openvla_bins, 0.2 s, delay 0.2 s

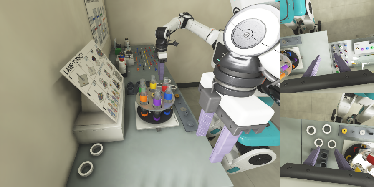R 133 -119 879, 6 81 58, 2 58 -81, 63. L 168 124 331, 5 81 58, 8 57 -82, 60. Base. Camera 547, -5 -81 -58

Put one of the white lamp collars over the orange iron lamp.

129 135 150 129 140 135 125 128 128 128 128 128 128 120 128 128 128
